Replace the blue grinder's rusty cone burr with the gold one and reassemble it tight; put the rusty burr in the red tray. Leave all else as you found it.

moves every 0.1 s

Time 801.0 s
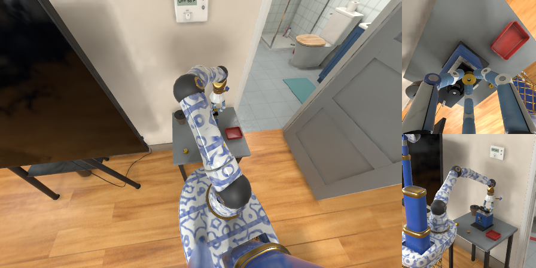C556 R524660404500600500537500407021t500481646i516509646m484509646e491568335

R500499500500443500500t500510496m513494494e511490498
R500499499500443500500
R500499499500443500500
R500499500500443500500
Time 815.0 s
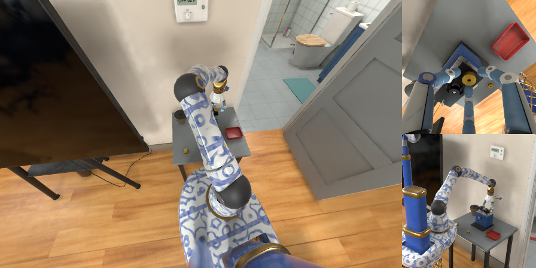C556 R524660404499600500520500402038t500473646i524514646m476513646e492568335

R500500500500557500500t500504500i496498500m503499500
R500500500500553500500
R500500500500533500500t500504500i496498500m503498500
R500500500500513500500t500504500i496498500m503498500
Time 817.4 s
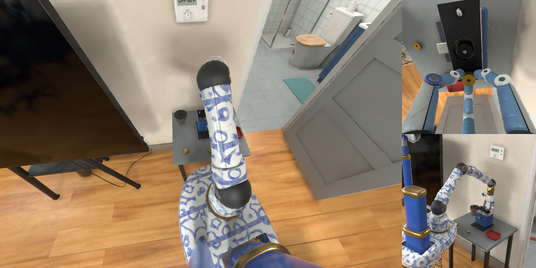C556 R524660404500600500540500592020t500482646i515510646m484508646e509558334

R500499500500443500500i488489493
R500499500500443500500
R500499500500443500500e512498500
R500499500500443500500
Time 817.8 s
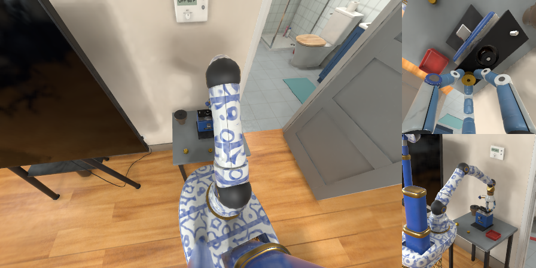C556 R524660404500600500459500591020t500482646i515510646m484508646e515556334

R500499500499443500500
R501499500499443500500
R501499500500443500500
R500499500500443500500
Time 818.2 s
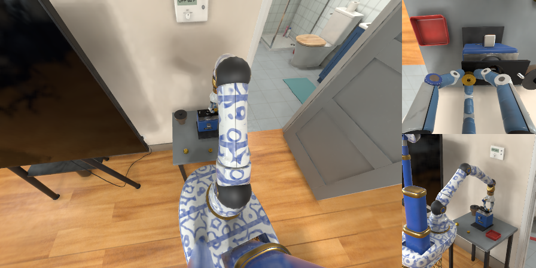C556 R524659404500600500405500531020t500482646i515510647m484509646e522555334

R500499500500443500500
R500499500500444501500
R501499500500444501500
R501499500500443500500
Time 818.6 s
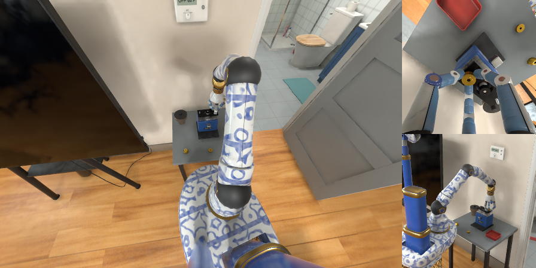C556 R524659404500600500408500460020t500482646i515510647m484509646e528555334

R500499500500443500500
R500499500500443500500
R500499500500443500500e512502500
R500500500500446500500
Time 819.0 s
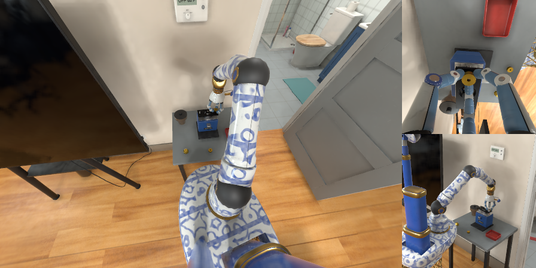C556 R524659404500600500478500403020t500482646i516509647m484509646e534556334

R500497500500466500500e514502500
R500495500500487501500i486490492m510493495
R500496500
R500498500
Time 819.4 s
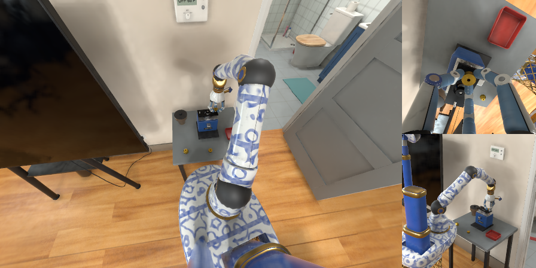C556 R524658404500600500499500400020t500482647i516509647m484509646e538556334

R500499500500501500500
hold
hold
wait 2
R500492499500503500500m509493495
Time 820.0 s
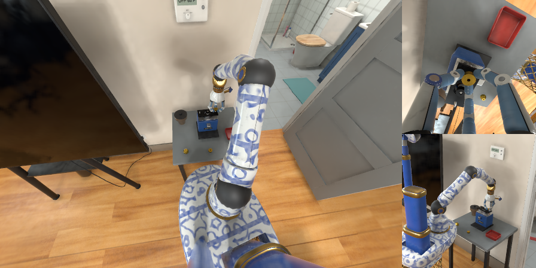C556 R524658404500600500498500400020t500481647i516509647m484509646e538556334

R501485496500507500500
R506484482500517500500
R512488467500527500500
R515495455500533500500
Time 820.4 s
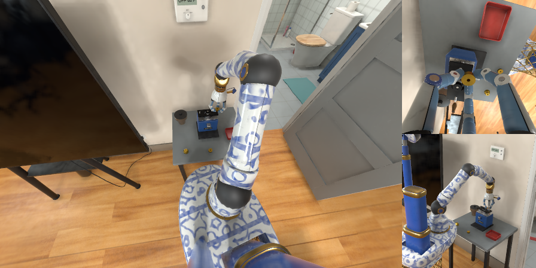C556 R526652397500600500475500403020t500481647i515509646m484508646e538549326

R517502450500534500500
R517510449499534500500
R517516451499534500500
R514528459499533500500
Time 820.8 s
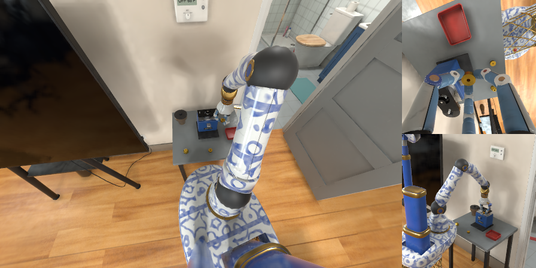C556 R533656376500600501431501427020t500481647i515509646m484508646e536540313

R511538466499533500500
R509546472499533500500
R509548476499533500500
R508549478500533500500
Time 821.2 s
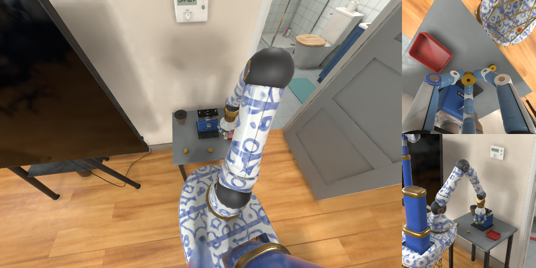C556 R538674364499600500405500468020t500481647i515509646m484508646e536544319

R507548479500533500500
R505545484500530499500
R503541490500526499500
R502531495500518500500
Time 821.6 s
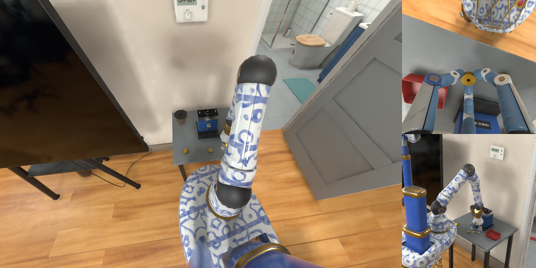C556 R540694357500600500401500512020t500481647i515509646m484508646e536554332

R501520498500511500500
R500513499
R499509500
R500505500501500500500
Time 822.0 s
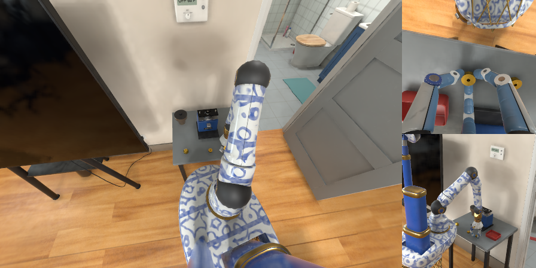C556 R540701356500600500402500522020t500481647i515509646m484508646e537559337

hold
hold
hold
R500500500t500506498i493495497m504496498
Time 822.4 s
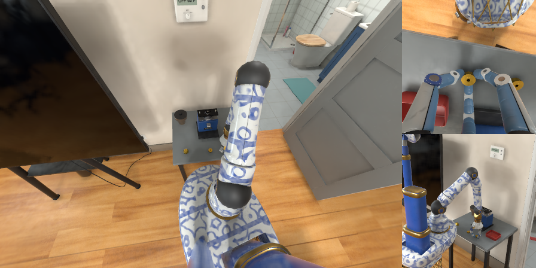C556 R540702357500600501402500522020t500481647i515509646m484508646e537559337

Rt500499500i499500500m501500500
Ri501500500m499501500
Rt500499500i502501500m499501500
Rt500499499m498501499
